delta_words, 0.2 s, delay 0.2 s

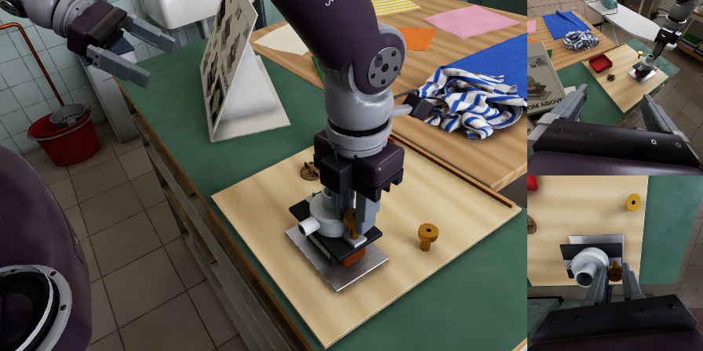R 68 388 352, -1 100 0, 64 1 -77, 26. L -214 246 604, 82 56 -14, -23 8 -97, 94. Base. Camera 1393, -9 65 76, 99 14 0

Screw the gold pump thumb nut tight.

R right 0 ccw 17 open 10 L right 0 B500500500
